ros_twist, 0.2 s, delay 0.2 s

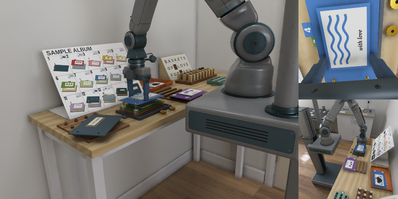R 465 85 66, -1 1 -100, -100 9 1, 79. Base. Camera -169 797 338, 60 -74 -29, -78 -62 -4

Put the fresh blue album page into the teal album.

twist: {linear: {x: 0.001, y: 0.000, z: -0.027}, angular: {x: 0.00, y: 0.00, z: 0.00}}
gripper: {position: 0.069}
cmd_vel: {linear: {x: 0.000, y: 0.000}, angular: {z: 0.00}}
